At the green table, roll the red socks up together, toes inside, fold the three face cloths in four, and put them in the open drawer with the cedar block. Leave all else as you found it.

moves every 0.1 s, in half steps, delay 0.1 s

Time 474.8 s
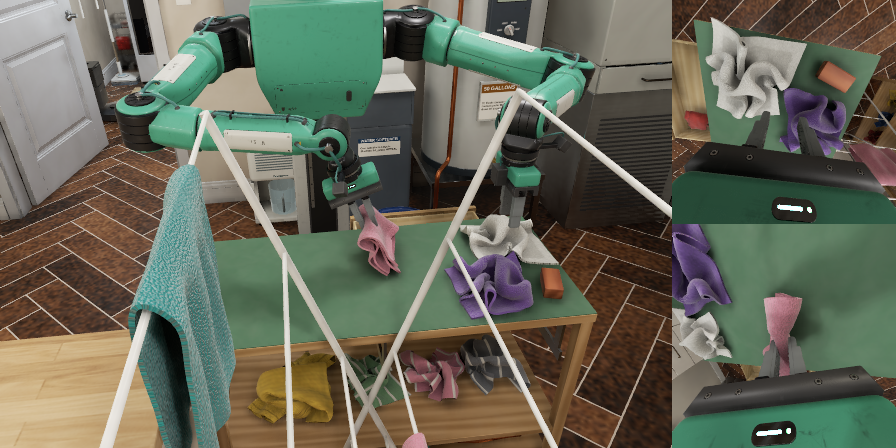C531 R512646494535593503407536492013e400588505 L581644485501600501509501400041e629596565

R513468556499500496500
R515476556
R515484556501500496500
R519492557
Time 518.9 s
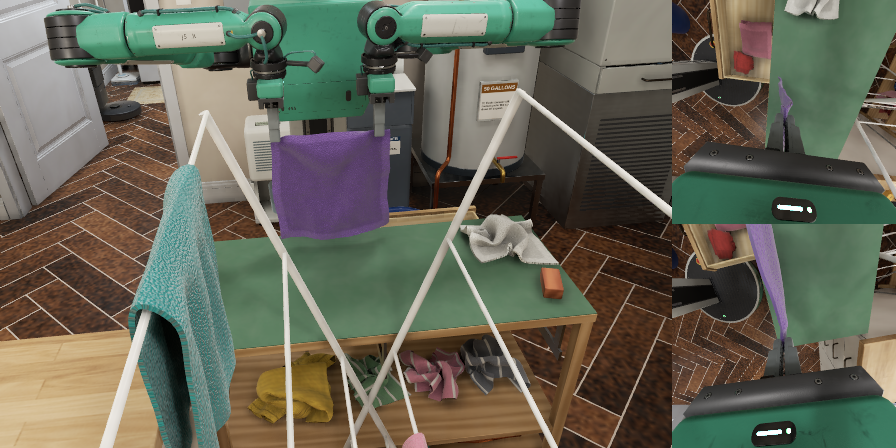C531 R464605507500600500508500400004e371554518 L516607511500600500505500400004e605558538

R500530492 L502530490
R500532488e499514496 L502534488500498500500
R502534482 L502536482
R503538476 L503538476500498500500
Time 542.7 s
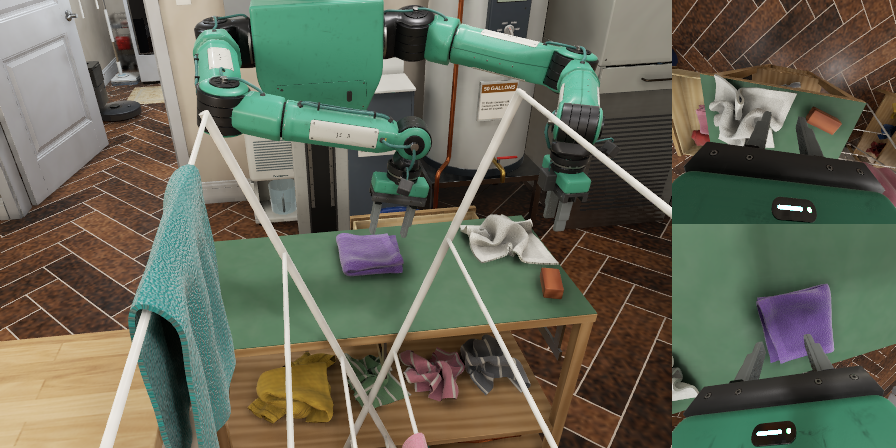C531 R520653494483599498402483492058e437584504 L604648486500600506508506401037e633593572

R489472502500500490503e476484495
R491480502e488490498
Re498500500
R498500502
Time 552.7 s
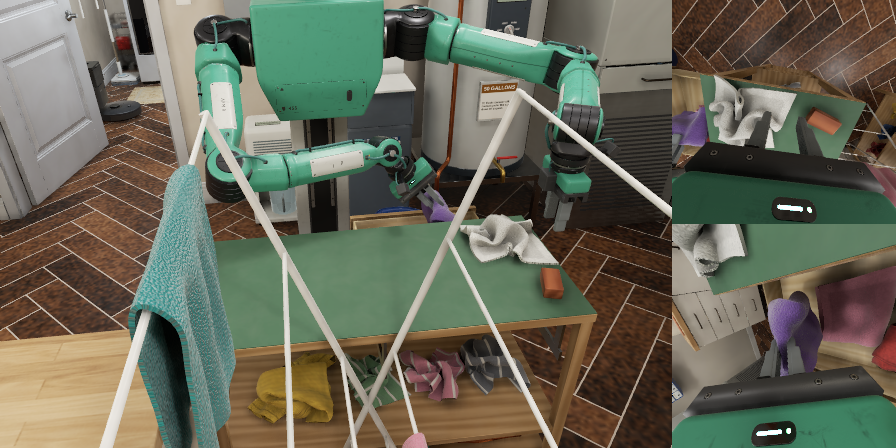C531 R559671550567574505426567494010e434627517 L604648486500600506508506401037e633593572

hold
hold
hold
hold
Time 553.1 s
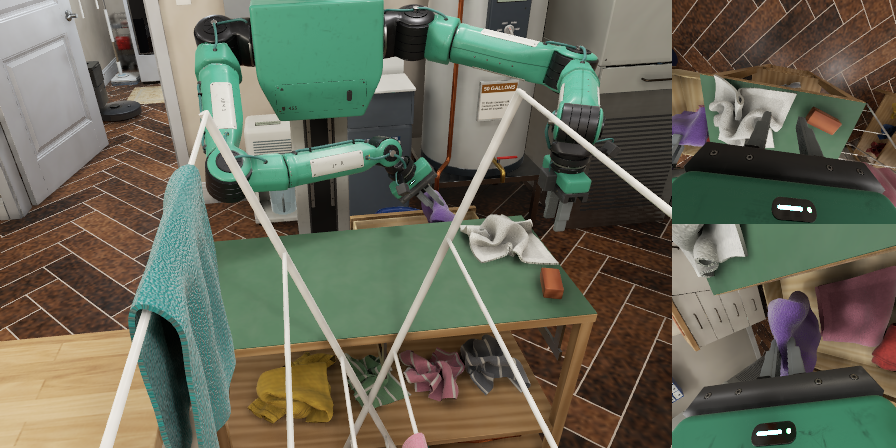C531 R559671550567574505426567494010e434627517 L604648486500600506508506401037e633593572

hold
hold
hold
R499510504499500496500
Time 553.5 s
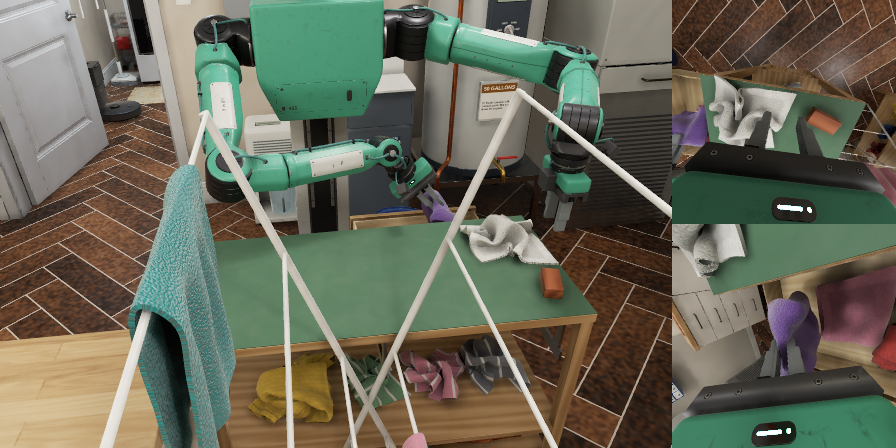C531 R559671550567574505426567494010e434627517 L604648486500600506508506401037e633593572

R499522504500500492500
R500526502500500490500
R500524502502500490500
R500522502e495512505
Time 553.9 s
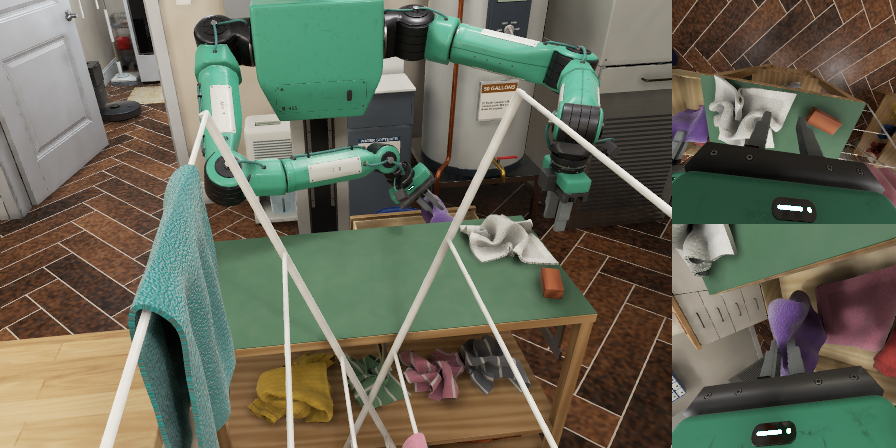C531 R559676551570571505429571494010e431632520 L604648486500600506508506401037e633593572

R500520502501500496500e497508504
R498518502499500496500
R494518501
R489516502
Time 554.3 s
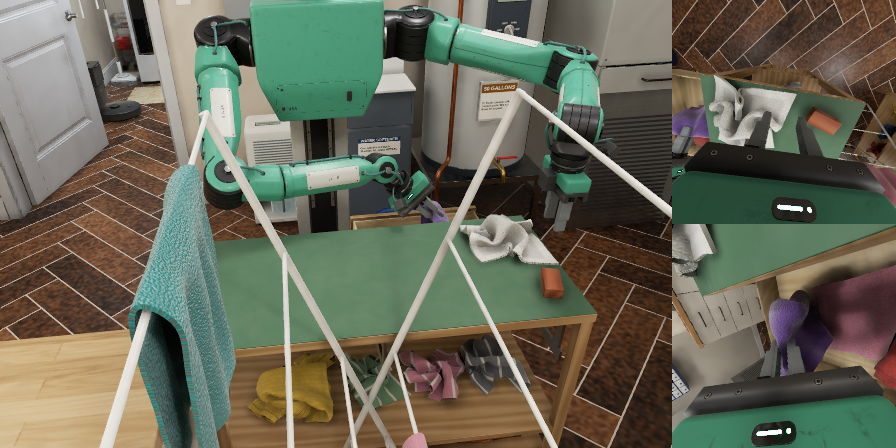C531 R559681551572569506431572494010e430635521 L604648486500600506508506401037e633593572

R484514501
R480514500
R478512499
R478512499500500500500
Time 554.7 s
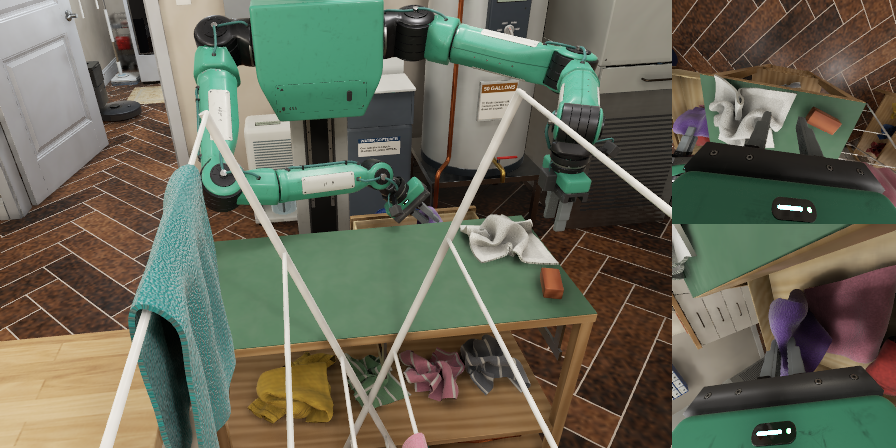C531 R555685550572569505431572494010e426636522 L604648486500600506508506401037e633593572

R477512501501500504500
R475512501501500506500
R474512499499500506500e492486490
R474514499499500506500e494486491
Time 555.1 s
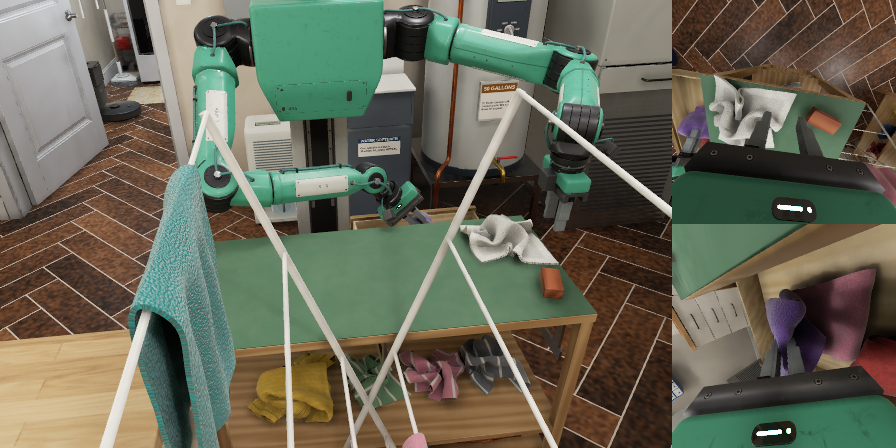C531 R551688550569572506428569494010e423635521 L604648486500600506508506401037e633593572

R476516499498500508500e497490493
R478518499500500512500e501494496
R478516499500500512500e503492495
R485510501498500508500e503492495
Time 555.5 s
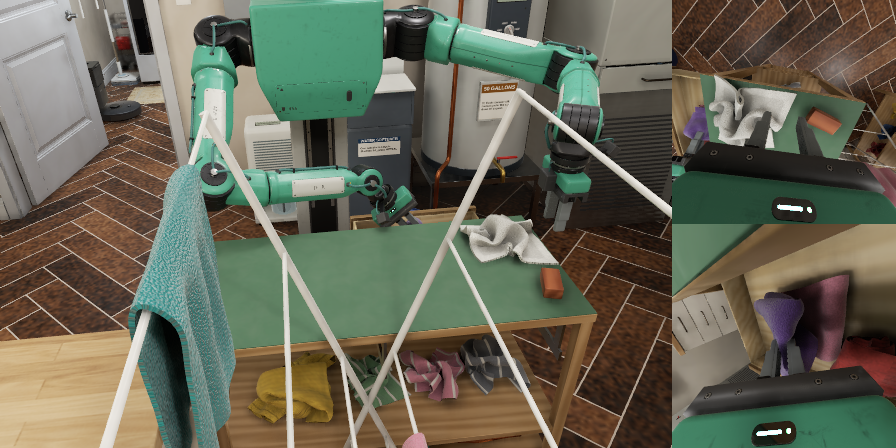C531 R546692549564577505423564494010e423634520 L604648486500600506508506401037e633593572

R494502501499500504500e505496497
hold
hold
R498500502500500502500
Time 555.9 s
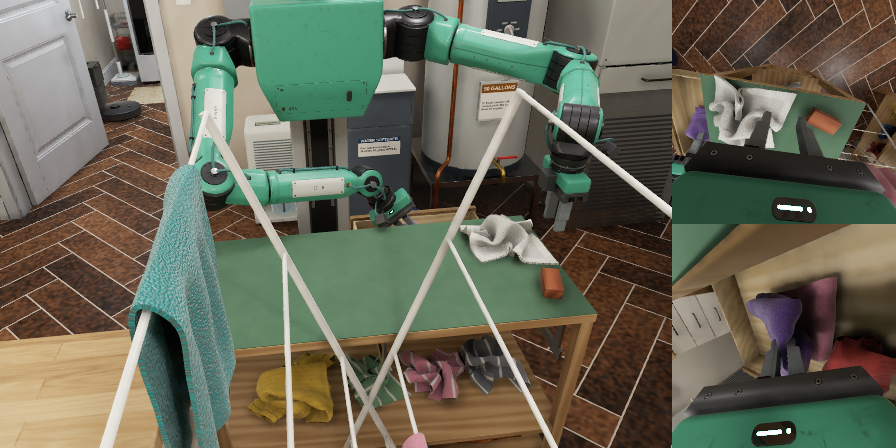C531 R545693549562578505422562493010e423634520 L604648486500600506508506401037e633594572

R494504501499500506500
R488510500498500512500
R487512501499500514500
R487512501499500516500
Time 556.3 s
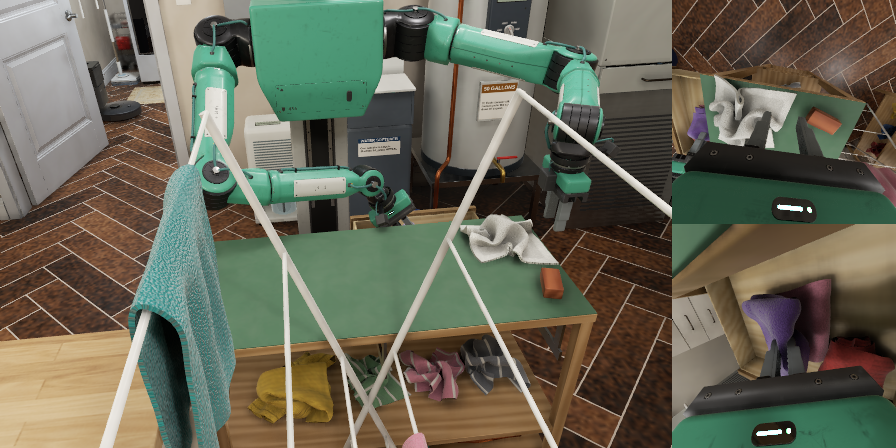C531 R543695549557582504418557493010e425632519 L604648486500600506508506401037e633594572

R488512500499500516500
R488512500499500516500
R490512500499500516500
R492512500499500516500
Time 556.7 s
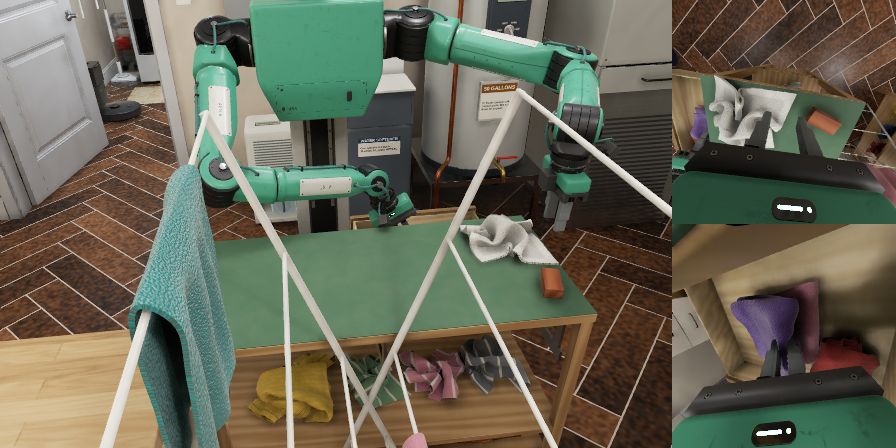C531 R541698549547588504412547492010e429631518 L604648486500600506509506401037e633594572

R494512501498500518500
R494512501496500518500e533486497
R492512500496500518500e531486496
R492510500498500518500e531488498
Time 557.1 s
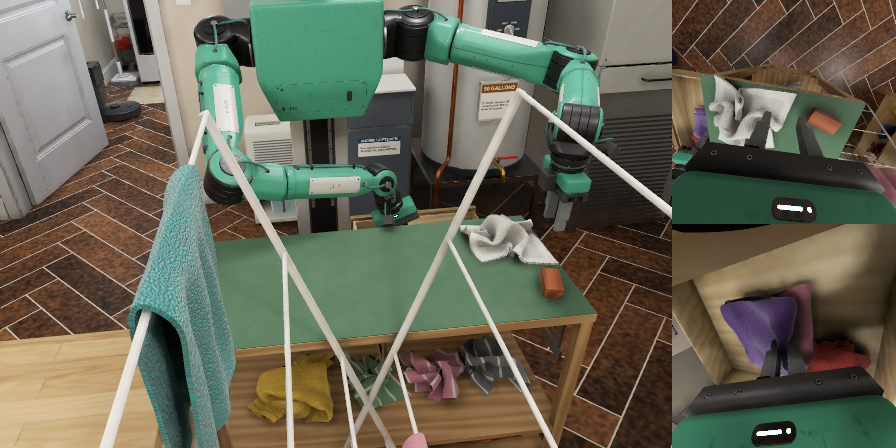C531 R540701549536593503407536492010e435628518 L604648486500600506508506401037e633593572

R494506499500502512500e520492500
R498500502
R498500502500500502500
hold
hold
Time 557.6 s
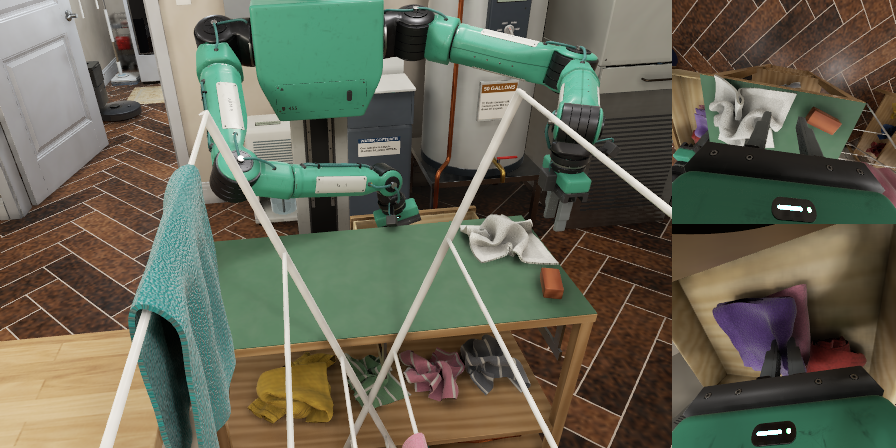C531 R540702549531595502405531492010e437627518 L604648486500600506508506401037e633593572

R498498502500500500510
R496496501500500502507
hold
R498494502500500502506
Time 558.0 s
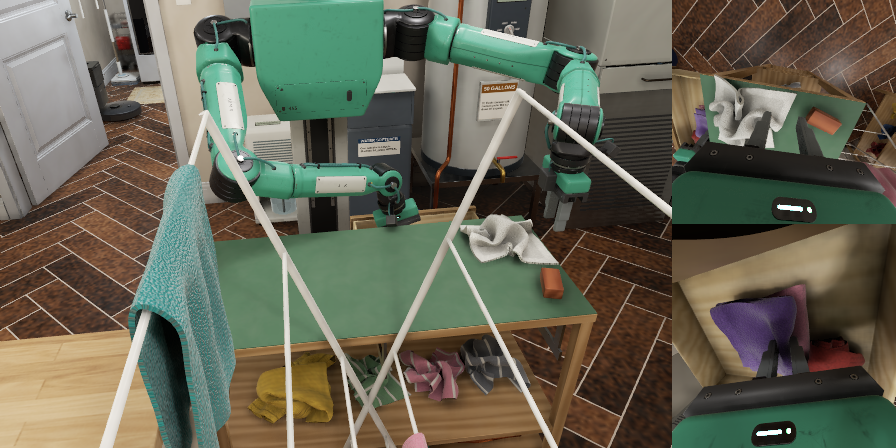C531 R539702549531595502405531492018e437627517 L604648486500600506508506401037e633593572

R496494501500500502500
R496494501500500502508
R496492501499500504500
R496490499499500504506
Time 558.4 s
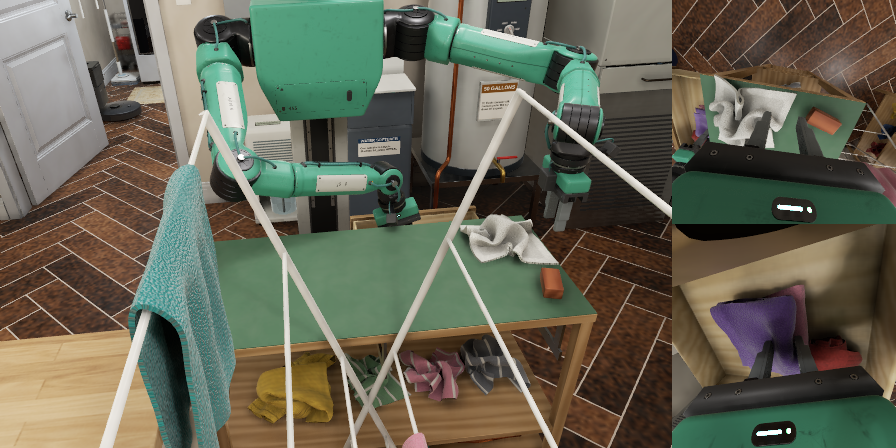C531 R539701549529596502405529492032e438626517 L604648486500600506508506401037e633593572

R496488499499500504500
R496486499500500502504
R496484499500500502500
R496482501
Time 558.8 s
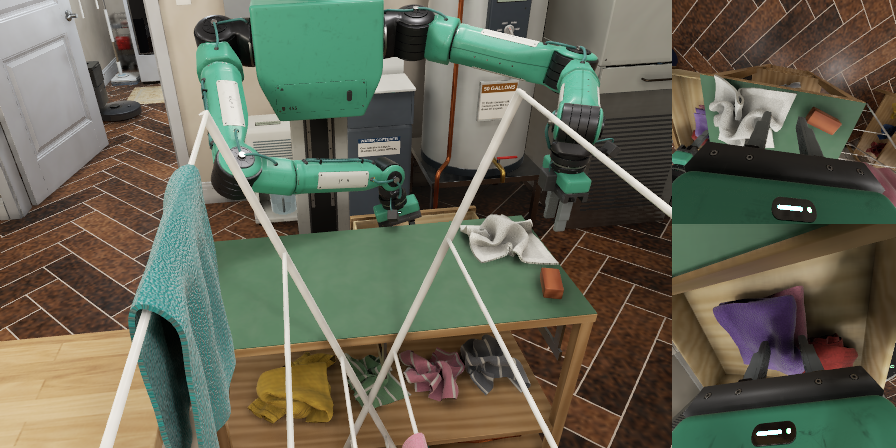C531 R538698548527596502404527492042e438625516 L604648486500600506508506401037e633593572

R495474503500500502500
R495470503500500502504
R495464503500500502500e506478489
R495460503e504474489
